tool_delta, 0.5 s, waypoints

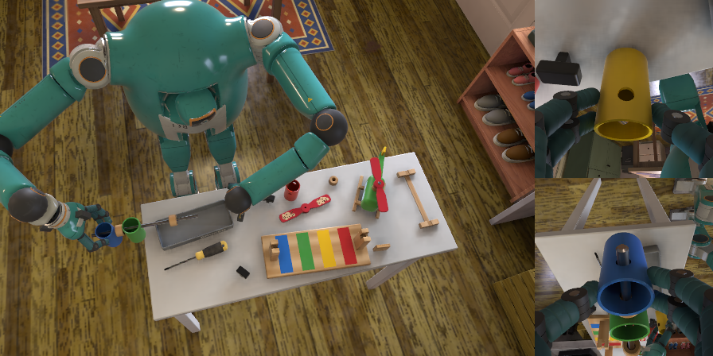R -368 1023 338, 37 93 7, -20 1 98, 36, tips 0 -27 145, 12 26 146, -12 26 146. L 10 1174 542, 13 84 53, -97 1 23, 41, tips 0 30 146, 12 -28 147, -12 -28 147. Base. Camera 1238, 5 90 44, 100 -6 0

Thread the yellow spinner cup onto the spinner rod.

R500500500500500500485t500535484i500475492m500473490 L497500493500501498482t500476491i500518494m500517495 B500500500
